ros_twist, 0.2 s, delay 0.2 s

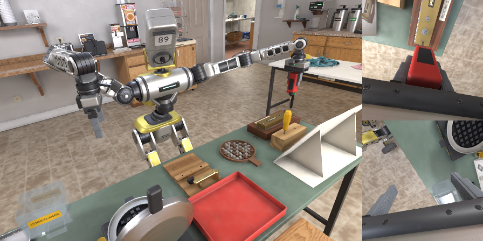R 330 -391 335, 0 0 -100, 96 -29 0, 110. L 368 643 250, 0 1 -100, -100 0 0, 42. Base. Camera 1025 -470 671, -77 44 -47, 53 85 -8

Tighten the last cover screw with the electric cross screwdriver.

right_twist: {linear: {x: 0.000, y: 0.000, z: 0.000}, angular: {x: 0.00, y: 0.00, z: 0.00}}
right_gripper: {position: 0.110}
left_twist: {linear: {x: -0.004, y: 0.001, z: -0.016}, angular: {x: 0.00, y: 0.00, z: 0.00}}
left_gripper: {position: 0.032}
cmd_vel: {linear: {x: 0.000, y: 0.000}, angular: {z: 0.00}}
